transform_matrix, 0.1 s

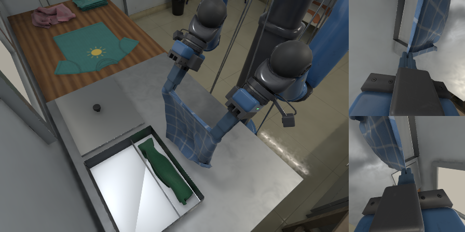R 485 -60 292, 66 -2 -75, 73 -19 65, 2. L 515 138 294, 63 -18 -76, -76 7 -65, 4. Base. Camera 787 235 729, -43 -39 -81, -69 72 2
right matrix: 0.156 0.732 0.663 0.485 0.982 -0.189 -0.022 -0.060 0.109 0.654 -0.748 0.292; gripper: 0.002
left matrix: -0.167 -0.761 0.627 0.515 -0.982 0.071 -0.176 0.138 0.089 -0.645 -0.759 0.294; gripper: 0.004
base: 0.000 0.000 0.000

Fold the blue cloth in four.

right matrix: 0.135 0.765 0.630 0.489 0.984 -0.177 0.004 -0.030 0.115 0.620 -0.776 0.264; gripper: 0.000
left matrix: -0.136 -0.800 0.584 0.514 -0.986 0.054 -0.156 0.172 0.094 -0.597 -0.796 0.266; gripper: 0.000
